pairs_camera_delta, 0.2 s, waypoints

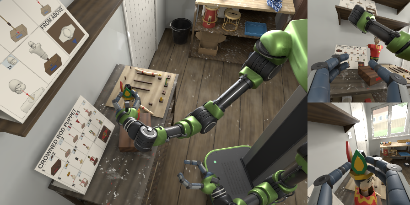R -117 -34 919, -7 -77 63, 100 -4 6, 34, tips 0 -26 146, 12 24 146, -12 26 146. L 130 282 885, -88 -45 13, 45 -72 52, 46, tips 0 32 146, 12 -31 147, -12 -31 146. Base. Camera 1877, -4 -60 -80

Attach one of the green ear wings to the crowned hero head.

R: position x=-1 y=-1 z=+0 rotation rx=+0.2 ry=+0.6 rz=+0.2 grip=+6 thumb thumb_x=+0 thumb_y=-2 thumb_z=+0 index index_x=+0 index_y=+3 index_z=+0 middle middle_x=+0 middle_y=+3 middle_z=+0 | L: position x=+0 y=+0 z=+0 rotation rx=-0.1 ry=+0.0 rz=+0.0 grip=+1 thumb thumb_x=+0 thumb_y=+0 thumb_z=-1 index index_x=+0 index_y=+0 index_z=+0 middle middle_x=+0 middle_y=+0 middle_z=+0 | base forward=+0 left=+0 turn_left=+0.0
